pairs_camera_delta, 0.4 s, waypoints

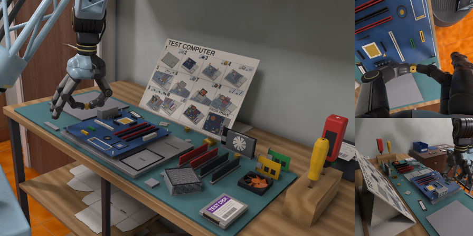R -292 -33 1099, -11 92 38, -88 8 -47, 12, tips 0 -21 157, 30 99 175, 0 14 159, -30 95 177. Base. Camera 514, 8 -92 -39

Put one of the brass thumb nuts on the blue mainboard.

position x=-51 y=+27 z=-31 rotation rx=+0.2 ry=-10.5 rz=-3.9 grip=-12 thumb thumb_x=+0 thumb_y=+5 thumb_z=-2 index index_x=+0 index_y=+0 index_z=+0 middle middle_x=+0 middle_y=-8 middle_z=-3 ring ring_x=+0 ring_y=+0 ring_z=+0 | base forward=+0 left=+0 turn_left=+0.0
